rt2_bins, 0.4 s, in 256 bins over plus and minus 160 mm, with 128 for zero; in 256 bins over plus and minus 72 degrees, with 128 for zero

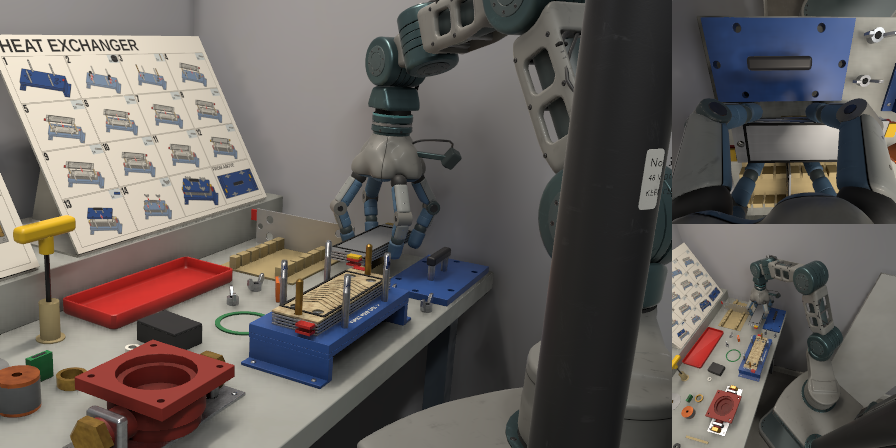R 596 -99 51, -1 2 -100, 20 98 2, 81, tips 0 -50 157, 50 0 157, 0 51 157, -51 0 157. Base. Camera -356 491 369, 85 -45 -26, -46 -89 5

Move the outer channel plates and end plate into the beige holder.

0 128 128 111 127 128 128 144 128 122 128 137 128 130 128 138 130 118 128 130 128 128 128
